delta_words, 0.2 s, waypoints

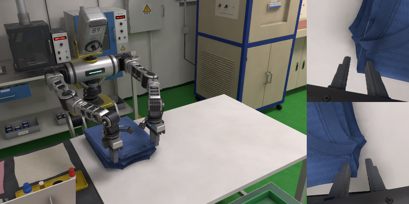R -207 785 1061, -3 100 6, 54 6 -84, 28. L -21 784 1182, -4 100 5, -54 -7 84, 28. Base. Camera 854, -1 43 90, 100 3 0

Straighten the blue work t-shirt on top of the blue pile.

R right 3 up 1 near 6 tipnear 2 tipright 1 L right 4 up 1 near 6 tipnear 2 tipright 2 B500500500
